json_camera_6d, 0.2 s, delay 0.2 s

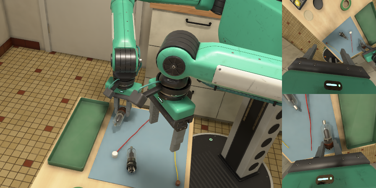R -64 59 1029, -7 77 63, -95 -24 18, 29. L 53 86 682, -8 76 64, -47 -60 65, 83. Camera 755, 8 -76 -64
{"right": {"position": [-0.064, 0.059, 1.029], "rotation": [-0.292, 0.591, -0.752, -0.954, -0.240, 0.181], "gripper": 0.029}, "left": {"position": [0.053, 0.086, 0.682], "rotation": [-0.880, 0.251, -0.403, -0.469, -0.599, 0.650], "gripper": 0.083}}

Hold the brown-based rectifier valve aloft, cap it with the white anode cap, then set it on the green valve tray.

{"right": {"position": [-0.085, -0.007, 0.963], "rotation": [-0.036, 0.369, -0.929, -0.997, 0.051, 0.059], "gripper": 0.000}, "left": {"position": [-0.005, 0.109, 0.776], "rotation": [-0.843, 0.293, -0.452, -0.532, -0.580, 0.617], "gripper": 0.058}}
